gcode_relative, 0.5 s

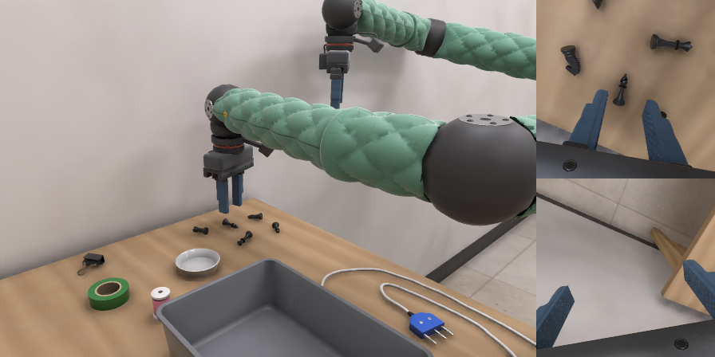R 772 -131 243, 0 0 -100, 0 100 0, 110. L 972 108 58, 0 0 -100, 35 94 0, 36. Camera 718 887 413, 20 -92 -34, -98 -22 0

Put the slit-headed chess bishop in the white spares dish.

T1 G91 G1 X0.0 Y0.5 Z0.0
T2 G91 G1 X1.8 Y-4.7 Z-19.3
